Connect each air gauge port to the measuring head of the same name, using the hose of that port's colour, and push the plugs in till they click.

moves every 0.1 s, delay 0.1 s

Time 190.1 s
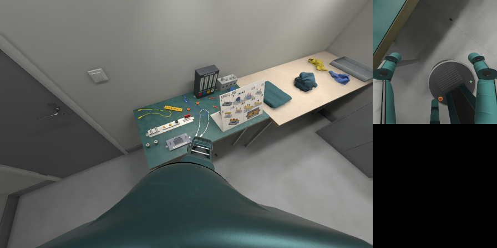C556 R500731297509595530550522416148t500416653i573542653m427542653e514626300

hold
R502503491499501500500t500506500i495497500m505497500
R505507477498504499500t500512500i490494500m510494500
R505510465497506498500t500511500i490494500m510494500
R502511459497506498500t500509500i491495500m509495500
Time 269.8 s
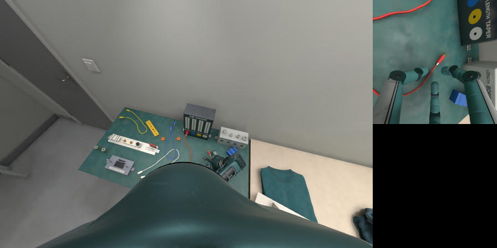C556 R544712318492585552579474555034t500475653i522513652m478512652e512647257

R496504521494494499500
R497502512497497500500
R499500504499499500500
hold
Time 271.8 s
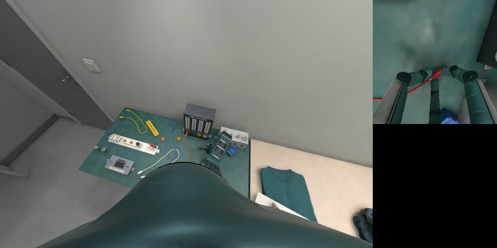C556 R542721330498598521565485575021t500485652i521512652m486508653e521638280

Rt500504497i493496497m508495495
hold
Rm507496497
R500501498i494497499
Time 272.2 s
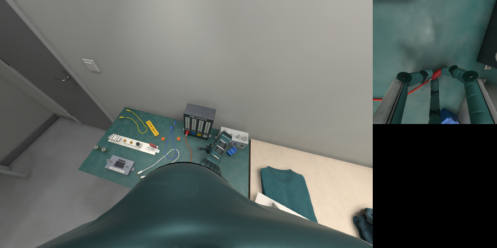C556 R542721330498598521565485575019t500486652i521512651m487508652e521638280

R500492498500500500500
R500483499502500499500
R501481500509500497500t500505498i496497498m508496496
R500485498514500496500t500506497i495497497m509495495
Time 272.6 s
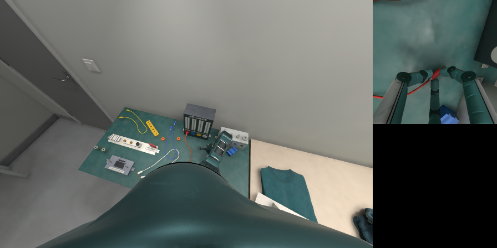C556 R542717329499597522565483574016t500486652i518510651m487507652e519640277

R501488497517500495500t500507497i494496497m510494495
R502488498517500495500t500508496i493496496m511494494
R503489499517501496500t500509496i492495496m512493494
R504490499517502496500i490494495m513493493
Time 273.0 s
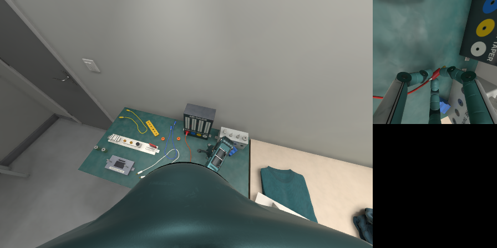C556 R543712329505591541563465569016t500486652i518510651m488507652e512646264

R505491499517503496500t500510495m514492492
R506491499517504497500t500511495i488493494
R507491499517504497500t500512494i487492493m515491491
R509491500517504497500m516490490
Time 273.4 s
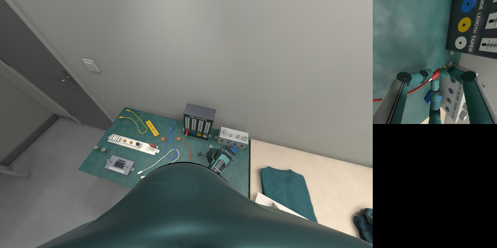C556 R545707329512578562562446556015t500486651i517510651m488507652e505648253

R511492500517504498500t500513493i486491492m517490489
R513494500517505499500t500514493i485491491m518489489
R515495500517507500500t500515492i484490490m519489488
R518496501516508500500i483489489m520488487
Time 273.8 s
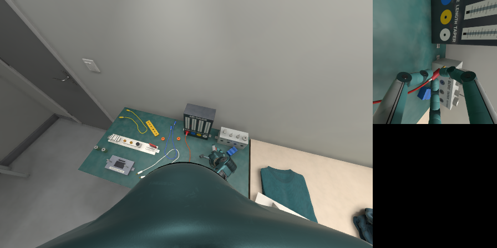C556 R550703330520557580564431534015t500486651i517510651m488507652e500649247

R522497501514509502500t500516491i482489488m521488486
R526498502511511505500t500517491i481488488m521487486
R529498503505512508500t500518490i480488487m522486484
R530499503499512510500i479487486m523486484
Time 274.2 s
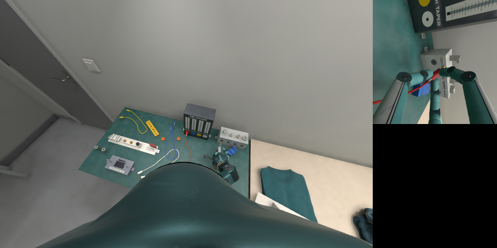C556 R558701330528541587568427512014t500487651i517510651m488507652e501649247

R527499502496509510500t500519489i478486485m524485483
R521499502495506508500i477486484m525485482
R512499501496503505500t500520488i477486484m525485482
Ri476485483m525484481
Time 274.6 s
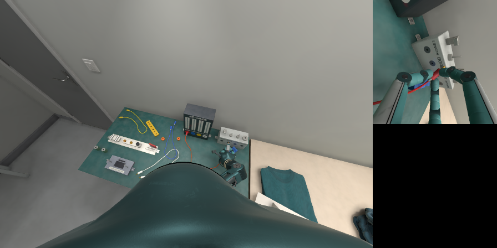C556 R571700331535547581579438501014t500487651i517510651m488507651e509648252

R500500500t500521488i476485483m526484481
Ri475485482m526484480
Rt500522487i474484481m527483479
R500505500i474484481m528483479e500505500
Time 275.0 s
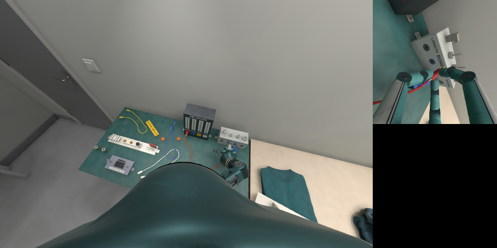C556 R572700331535549580580440502014t500487651i517510651m488507651e511648252

R500513500t500523486i473483480m528483478e500514500
R500520500i473483480m528483478e500520500
R500522500e500522500
R500519500i474483479m528482478e499520500
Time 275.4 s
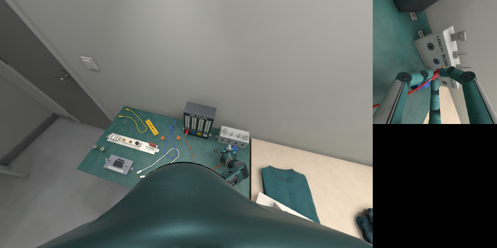C556 R572701331535549580580440502013t500487651i516509651m489507651e511648252

R500511500i474483479m528482478e499513500
Ri474483479m528482478
Ri474483479m528482478
Ri474483479m527482478
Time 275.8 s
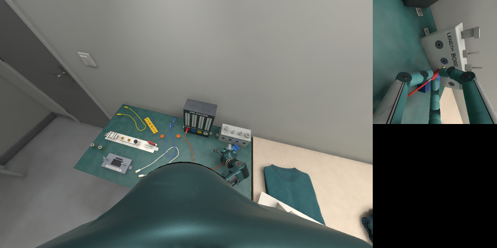C556 R572700331535549580580440502013t500487651i516509651m489507651e511648252

Ri474483479m527482478
Ri474483479m527482478
R501500502497501501500i474483479m527482478
R502500506491502503500i474483479m527482478
R502499510486502505500i474483479m527482479
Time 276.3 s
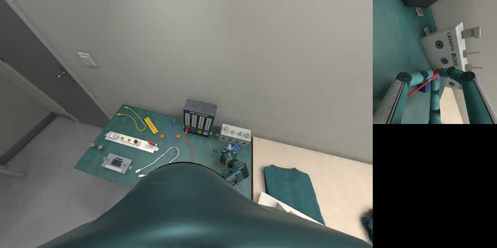C556 R573701331535551579580440502013t500487651i516509651m489507651e511648253

R502499510484502506500i474483479m527482479
R503499509486502505500i474483479m527482479
R503500509489502504500i474483479m527482479
R502500509492502502500i474483479m527482479
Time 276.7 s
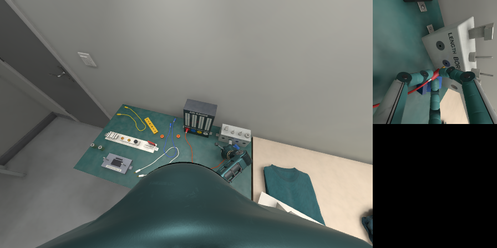C556 R574701335533568565585448511013t500487651i516509651m489507651e517645259

R502500508i474483479m527482479
R501499506i474483479m527482479
R501500504t500519488i482489486m528484477
R501500504t500517490i492495495m525485480
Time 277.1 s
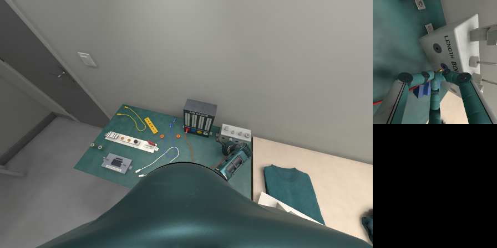C556 R575701338533573560586450513000t500490649i503502643m490506651e520644264

R501500502t500511494i498499500m519489487
Rt500506497i504503503m512493492
hold
hold
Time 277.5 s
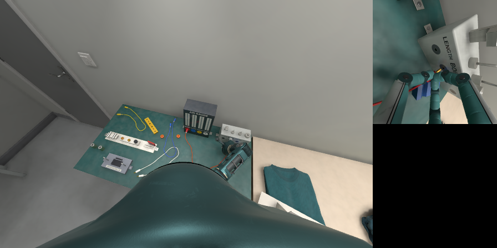C556 R575701339533573560586450513001t500490650i504503644m490506651e521643264

R499497501497500502500
R499494502493501502500
R500495503
R500498503
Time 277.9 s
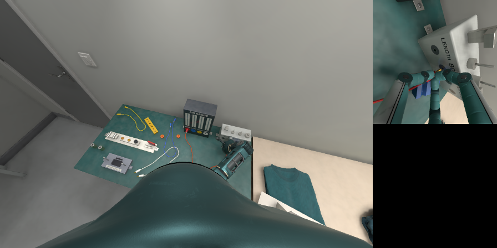C556 R575700339532576556587453515003t500490650i507504646m490506651e522643266

R501500502
R501500502
R501500502
R501500503
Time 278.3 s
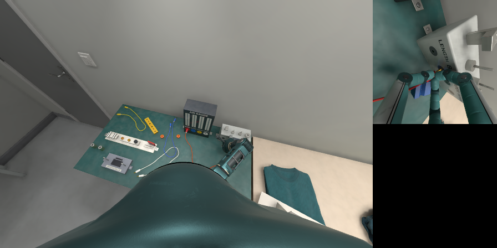C556 R575699340532577555587453516004t500490650i507504646m490506651e523642267

hold
Rt500508496i499499499m514492491
Rt500510494i496498497m517490488
Rt500513493i493496496m520489486
Rt500510495i498499499m516491489
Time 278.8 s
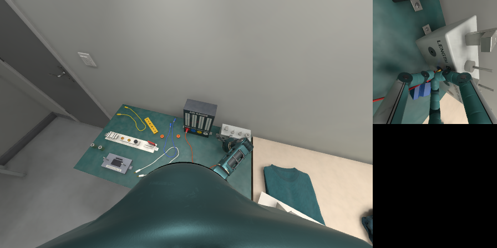C556 R575699341532577555587453515002t500490650i506503645m490506651e523642268

R499499500504499499500t500506497i503502502m512493492
R499498499509498498500
R499497499512498497500
R500497500512498497500
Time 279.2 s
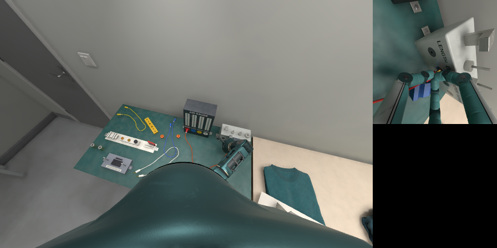C556 R575699341532573560586451514003t500489650i506504645m490506651e522643266

R500498500511498497500
R500499501510498497500
R499501501506498498500t500507497i497498499m509495495
R500501501i496498499m510494495
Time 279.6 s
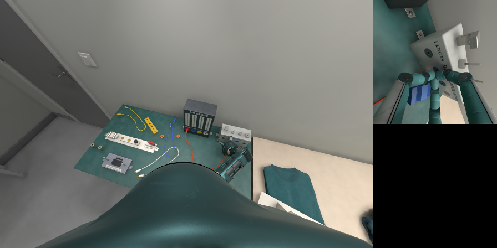C556 R575698341534562571584446508000t500492649i508505646m495503648e519645261

Rt500498503i506503506m497502504
Rt500499503i505503506m498501504
Rt500501502i503502504m500500502
Rt500504501i498499502m503498501
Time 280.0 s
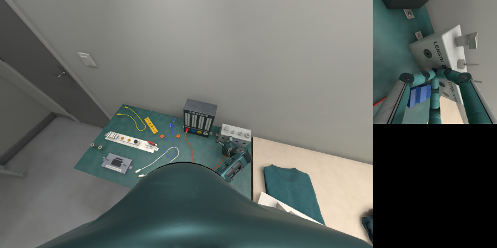C556 R575698342533559573583444507005t500490652i512507651m493504652e519645261

R499500498t500505500i497498500
R496498488499503502500i496498500
R492497477498506504500i495497500
R487499471497509506500
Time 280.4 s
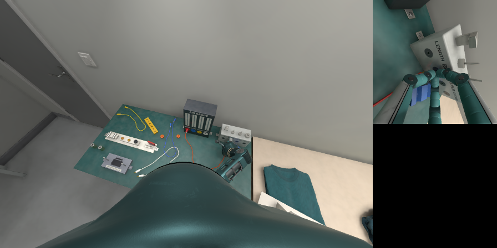C556 R574697339534560572583445506001t500492654i510506652m493504654e517645259

R485503470497511508500i495497500
R484505471497512509500t500506497i495497497m507496496
R484506473497513509500
R484507473497513509500
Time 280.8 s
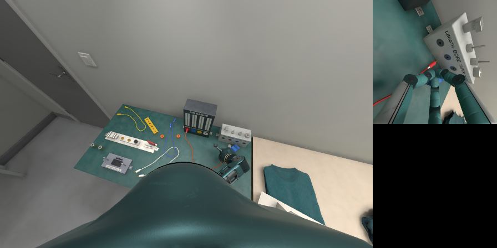C556 R568698327537567564589455495000t500492654i507504654m493504654e508648252

R484508472497512508500t500507497i495497497m507496496
R486507475498508506500
R489505481499504504500t500506497
R494503490500502502500
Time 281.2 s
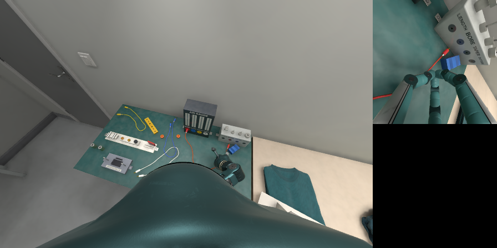C556 R562701315539574555592465482000t500493654i507504653m494504654e499649246

hold
Rt500505497m506496496
hold
R501501501
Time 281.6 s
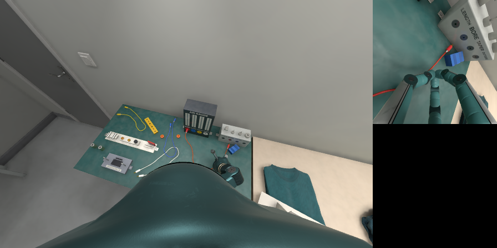C556 R560702313539574555592467480000t500493653i507504653m494504653e497649244

R504505505m506497497
R507511509500499500500
R507515510t500505497
R506515509500499500500
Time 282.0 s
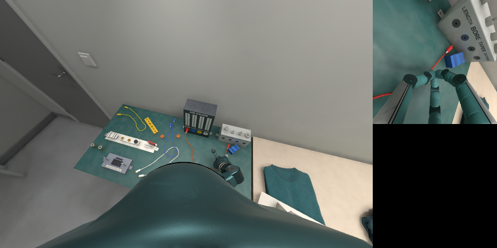C556 R562705315538574555592467481000t500493653i507504653m493504653e500649246

R503513505m505497497
R500510501
R495505496499499500500t500504498
R490501492497498501500
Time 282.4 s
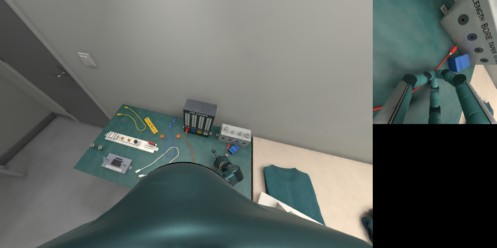C556 R563710317538574555592467481000t500493653i507504653m493504653e502649248

R485501487496498502500t500508496i492495495m510494494
R482501485495497503500t500511495i488493493m513492492
R480500484495497503500
R480500484495497503500m514492492
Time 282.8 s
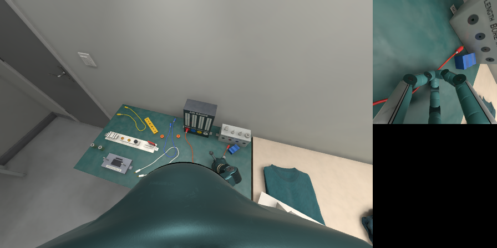C556 R557711312534578553594468486000t500494652i507504653m494504653e499649245

R480501484495497503500t500511495
R481501485495497503500
R483501487495498503500
R487500490496499503500i489494493
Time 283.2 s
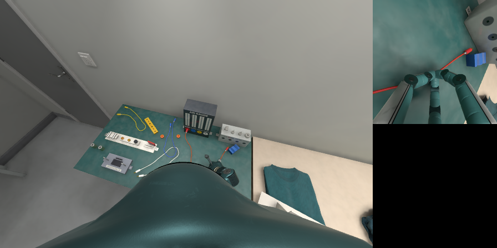C556 R549710306529582549595471492000t500494653i507504653m494504653e494649242

R494493497497501502500t500504497i495497496m507496495
R503486505498503502500t500491499i506504499m494503498
R512481515497506502500t500483499i514508500m485508499
R518480522496509503500t500483500i514508501m485509500
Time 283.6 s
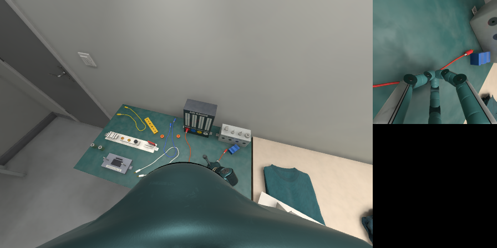C556 R546708304527586544596474492001t500492653i508505652m493504652e493649242

R521484526495510504500i510506501
R522490526495510504500
R518494521497507502500
R513497516498504501500
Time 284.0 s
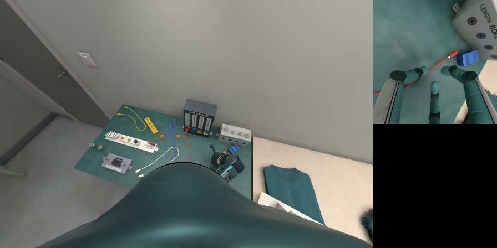C556 R555701314528590534596478481033t500475653i521512653m479512652e504649250

R507499508499502501500
hold
R500500500
R500500500
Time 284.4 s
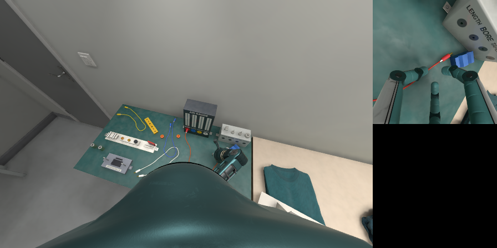C556 R559700318528591531595479477034t500475653i522513653m478513652e509648254

R502501502
R508504510496501504500
R516508519491502508500
R520511524488502510500
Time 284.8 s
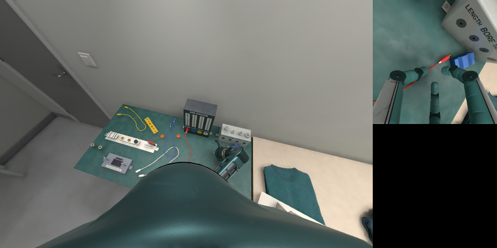C556 R561702321524593528596482477034t500475653i522513653m478513652e512647257

R519514523488502510500
R514514517492502507500
R508515510496501504500t500503500i497498500m502499500
R503513504t500505500i495497500m504497500
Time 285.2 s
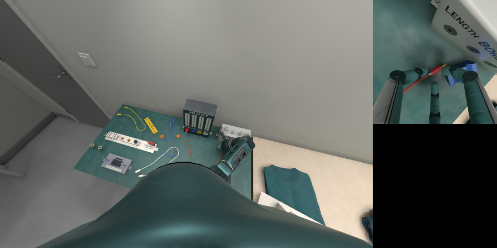C556 R567707328514598514597490476034t500475653i522513653m478513652e527639271

R501510501t500505500
R499507499t500505500i499500500m504497500
Rt500505500m505497500
Rt500505500
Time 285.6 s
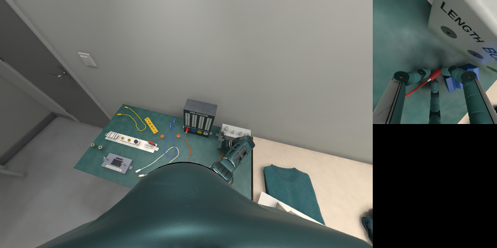C556 R569710330513598514597491476026t500480652i520512653m482510653e531636275

Rt500505500m504497500
R499505497t500499500m505497500
hold
Rt500503499i494497498m503498498
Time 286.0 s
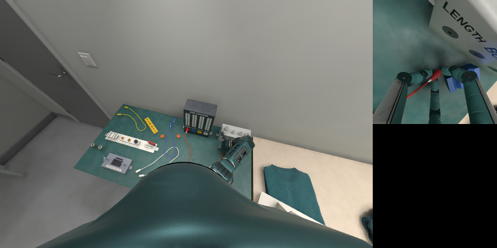C556 R569710330513598514597491476020t500484652i521512653m487507653e531636275

Rt500508497i490494496m506497496
R499503499t500513495i485491493m511494493
R499493499500500499500t500519490i475485486m521488486
R499483499501499498500t500525485i470482479m529483477
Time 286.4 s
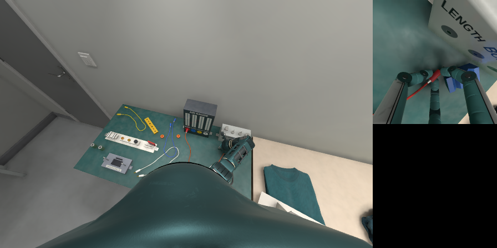C556 R569710330513598514597491476012t500488651i516509651m489506651e531636275

R500482500504495494500i475485483
R499489499507492490500t500515491i482489489m519489486
R498494498509491488500t500513492i485490491m516490488
R499495499509491488500m516490489
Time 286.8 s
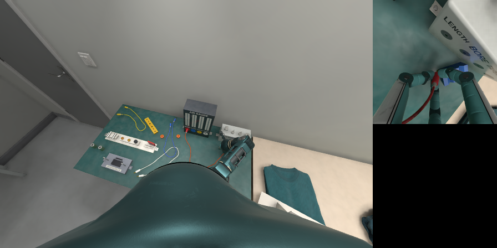C556 R569704330522595522597482483006t500491650i514508650m492505650e526640270

R500496499510490488500m516490488
R500496499510490488500
R500496498510491489500
R500496498511491490500i484490490m516489488
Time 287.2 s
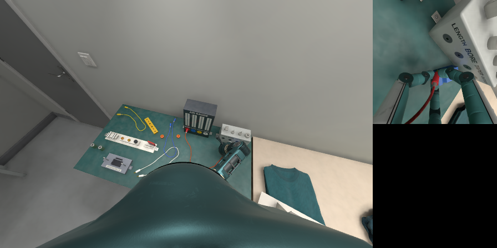C556 R569702330534585539594466493007t500490650i514508650m492505650e518645263

R500497499511491490500m516489488
R500497499511491490500m516489488
R500497499512490490500m516489488
R501497499513490491500i485490490m516489488
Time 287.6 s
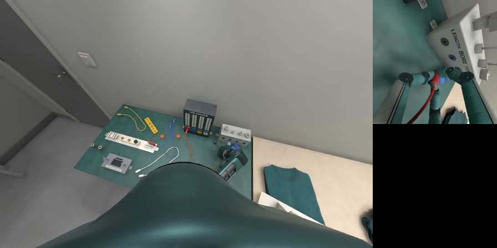C556 R569700330539572557588453499007t500490650i514508650m492505650e511647256

R503499499513491492500i485490490m516489488
R505501500512491492500i485490490m516489488
R507503502511492493500i485490491m516488488
R508504504509494495500i485490491m516488488
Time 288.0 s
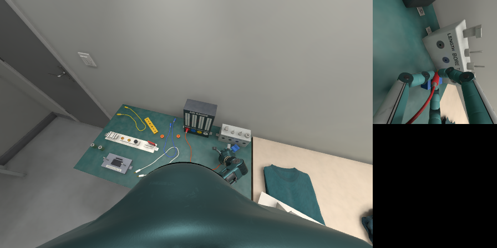C556 R571699330538555575582442501007t500491650i514508650m492505650e508648252

R505503503505496497500i485490491m516488488
Ri485490491m516488488
Ri485490491m515488488
R500499500i485490491m515488488
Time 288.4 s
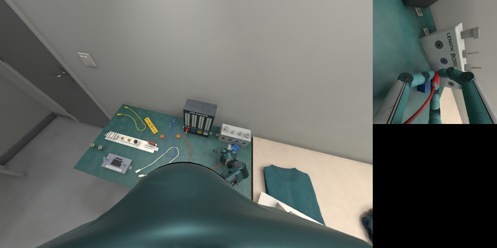C556 R572700331536548580579439501007t500491650i514508650m492505650e510648252

R500500501501500500500i485490491m515488488
R502502506507498499500i485490491m515488488
R504503511513496497500i485489491m515488488
R505504513516496496500i485489491m515488488
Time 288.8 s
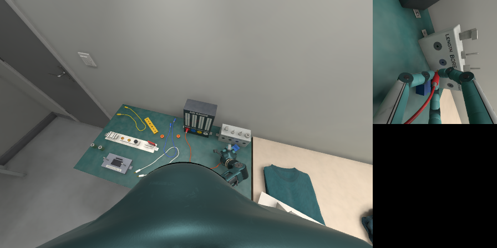C556 R573701333535542584578438499007t500491650i514508650m492505650e511648252

R504504512516496496500i485489491m515487488
R504503511513496496500i485489491m515487489
R504502510509497497500i485489491m515487489
R503501509505499499500i485489491m515487489
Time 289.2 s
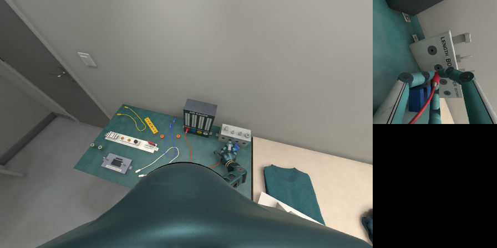C556 R575701338532522592575434490007t500491650i514508650m492505650e518646255

R502501508i485489491m515487488
R501500506i485489491m515487488
R501500505i485489491m515487488
Ri485489491m515487488
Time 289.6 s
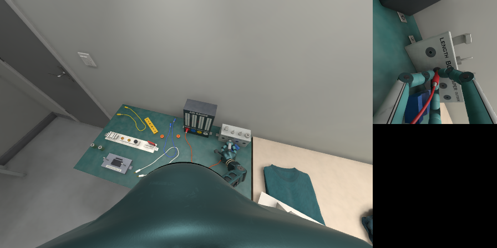C556 R576702341532519593575435488007t500491650i514508650m492505650e522644258

Rt499516490i482487488m517485485
Rt499518489i479486486m520484483
Rt499520486i477484483m523482480
Ri477484483m522483480
R501499504i477484483m522483480
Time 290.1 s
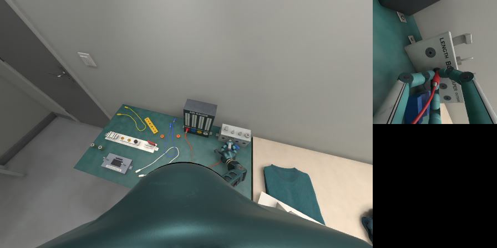C556 R576702342532519593575435488006t500491650i514508650m492504649e522644259

R501499505i477484483m522483480
R502500506i477484483m522483481
R502500506t499520487i477484483m522483481
R501500506t499520487i477484483m522483481
